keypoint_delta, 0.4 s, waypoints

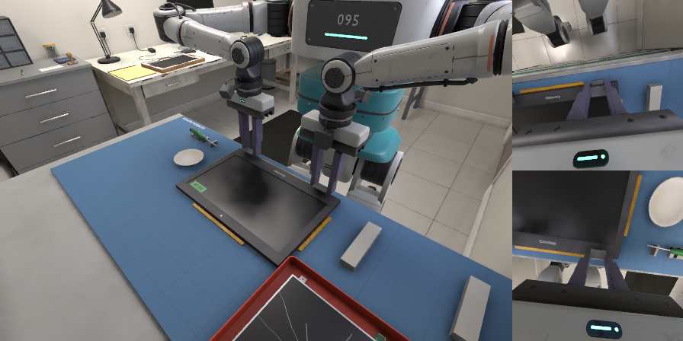R -23 402 629, 0 100 0, -72 0 69, 34. L 150 402 464, 0 100 0, 73 0 -69, 34. Base. Camera 443, -1 61 79, 100 2 0

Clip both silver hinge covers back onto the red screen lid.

R509511511478499525527499479 L509511510478499525527499479 B500500500
